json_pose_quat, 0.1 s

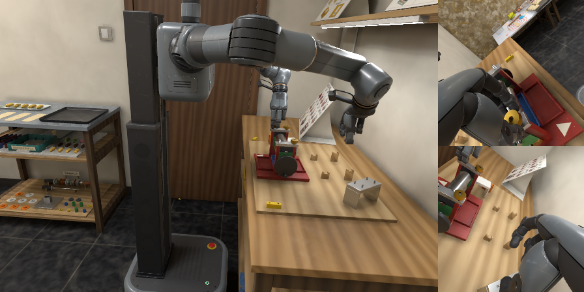R 569 -212 987, 1 1 -100, 26 97 1, 28, tips 18 16 108, 27 77 109, 6 44 75, -13 40 66. L 391 113 928, 2 -1 -100, 3 100 -1, 18, tips 17 -28 124, 25 -63 124, 6 -62 124, -14 -43 56. Base. Camera 214 -1068 1283, -4 93 -37, 100 6 4
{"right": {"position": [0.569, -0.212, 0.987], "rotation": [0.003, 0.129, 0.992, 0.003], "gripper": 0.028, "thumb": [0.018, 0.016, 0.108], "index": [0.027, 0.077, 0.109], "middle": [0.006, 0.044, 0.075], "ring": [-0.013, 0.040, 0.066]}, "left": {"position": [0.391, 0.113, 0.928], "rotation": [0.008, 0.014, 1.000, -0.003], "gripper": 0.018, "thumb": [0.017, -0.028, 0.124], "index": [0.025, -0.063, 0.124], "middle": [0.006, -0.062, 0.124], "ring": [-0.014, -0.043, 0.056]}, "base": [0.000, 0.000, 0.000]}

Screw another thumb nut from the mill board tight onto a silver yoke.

{"right": {"position": [0.570, -0.212, 0.987], "thumb": [0.017, 0.017, 0.108], "index": [0.026, 0.076, 0.109], "ring": [-0.013, 0.040, 0.067]}, "left": {"position": [0.390, 0.114, 0.927], "rotation": [0.004, 0.149, 0.989, -0.007], "gripper": 0.004, "thumb": [0.021, -0.059, 0.111], "index": [0.024, -0.047, 0.119], "middle": [0.006, -0.047, 0.117], "ring": [-0.013, -0.043, 0.056]}}
